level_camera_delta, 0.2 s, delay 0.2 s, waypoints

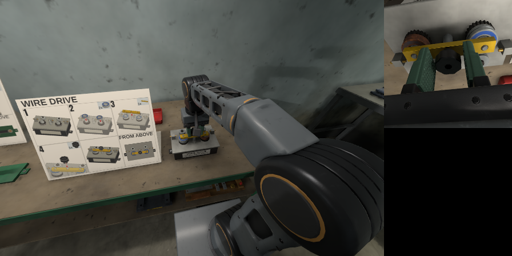R 10 369 373, -1 100 0, -97 -1 -22, 39. Base. Camera 483, 0 69 73, 100 0 0

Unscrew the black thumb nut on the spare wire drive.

R500500500499607500500 B500500499
